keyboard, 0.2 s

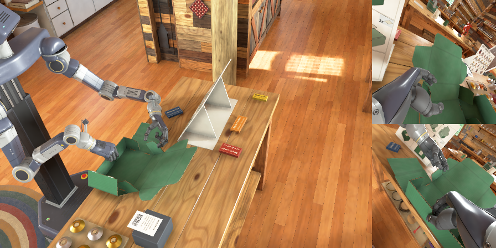R -450 1112 1056, 0 99 15, 100 0 1, 0, tips 22 40 125, 21 54 124, 6 48 120, -10 40 66, -22 39 59. L -249 1066 1097, -48 36 -80, -88 -28 40, 54, tips 15 -12 124, 24 -81 125, 6 -82 125, -10 -40 66, -22 -39 60. Base. Camera 1169, -6 66 75, 100 9 0

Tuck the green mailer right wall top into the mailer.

L> a11 r2 w5
